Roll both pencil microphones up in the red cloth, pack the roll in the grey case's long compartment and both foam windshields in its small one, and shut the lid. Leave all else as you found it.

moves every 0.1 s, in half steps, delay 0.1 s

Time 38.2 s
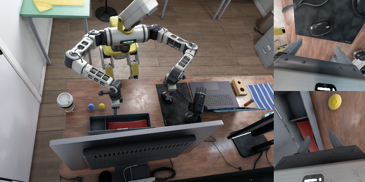C560 R502783376503598478488522597063e437722422 L588775411500600500511500401110e625735471

R421510552
R434508545e435506539
R453506531
R472502520
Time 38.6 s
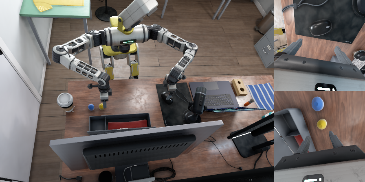C560 R485785387503598479488522597063e419724431 L588775411500600500511500401110e625735472

hold
hold
hold
hold
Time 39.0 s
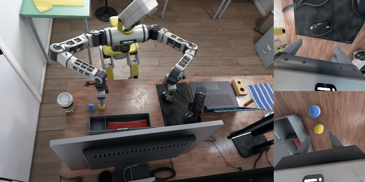C560 R482785390502598479488521597063e416724433 L588775411500600500511500401110e625735471

hold
R500524493
R501548487
R499562486
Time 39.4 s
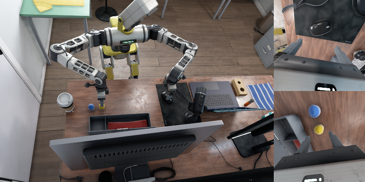C560 R482788389502598479488521597063e416725433 L588775411500600500511500401110e625735471

R502560489
R501552492
R503542493500500500463
R501524494
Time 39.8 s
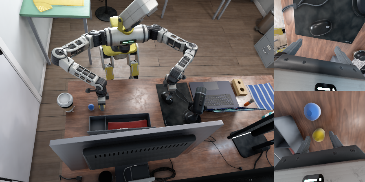C560 R482800387502598479488521597062e418730430 L588775411500600500511500401110e625735471

hold
R498502497
R499502496
hold
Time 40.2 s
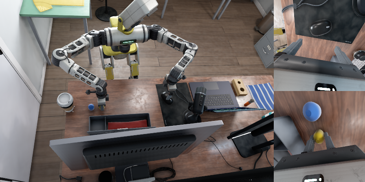C560 R482802386502598479488521597030e419731429 L588775411500600500511500401110e625735471

hold
hold
R500476500499500498496
R500448500e495476511
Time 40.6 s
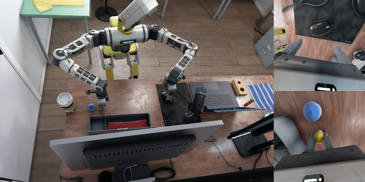C560 R482802386502598480488520597028e419731429 L588775411500600500511500401110e625735471

R500426497
R503418490
R502432486501500502496
R501454484501500502509
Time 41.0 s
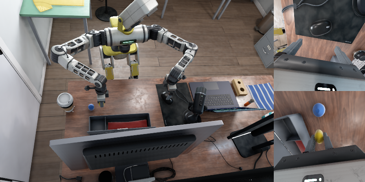C560 R482786384503598479488521597026e418726431 L588775411500600500511500401110e625735471

R502476489500500500500
hold
hold
hold
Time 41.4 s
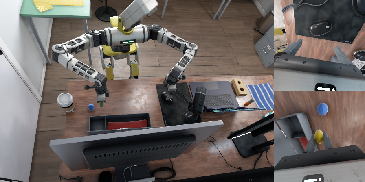C560 R483782383503598479488521597027e419724431 L588775411500600500511500401110e625735471

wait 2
R501500474
R503500446
R506498419
R506498405
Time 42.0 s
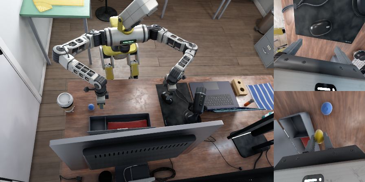C560 R483782377503598479488521597027e422724429 L588775411500600500511500401110e624735471

R508506401e563504467
R507518407
R504542430
R502566459
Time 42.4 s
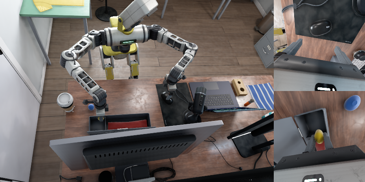C560 R484783357503598480488520597027e435726422 L588775411500600500511500401110e625735471

R502568479
R502556486
R502546489
R500538493
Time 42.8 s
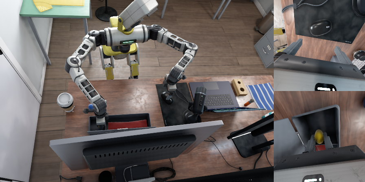C560 R485796350503598480488521597027e440733419 L588775411500600500511500401110e625735471

R499520496
R500506500
hold
hold
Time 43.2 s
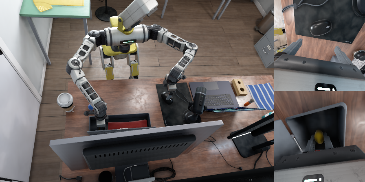C560 R485801349503598479488521597027e441735418 L588775411500600500511500401110e625735471

R500504500500500500522
hold
hold
hold
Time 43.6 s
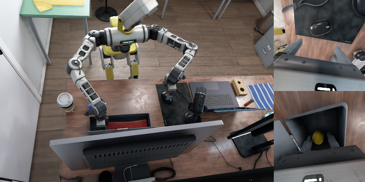C560 R485801349503598479488521597049e441735418 L588775411500600500511500401110e625735471

R500494500
R499472506
R498444511
R495418521
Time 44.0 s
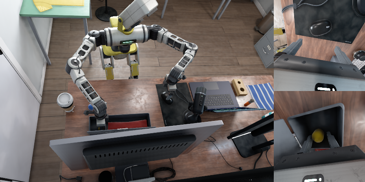C560 R485797350503598479488521597049e440734418 L588775411500600500511500401110e625735471

R491410531500500500514
R474440556
R454480580e418478544
R443504592
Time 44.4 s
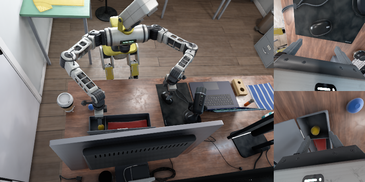C560 R481783360503598478488522597063e432726423 L588775411500600500511500401110e625735471

R443508595
R444510594503500500500
R449512586
R461510565
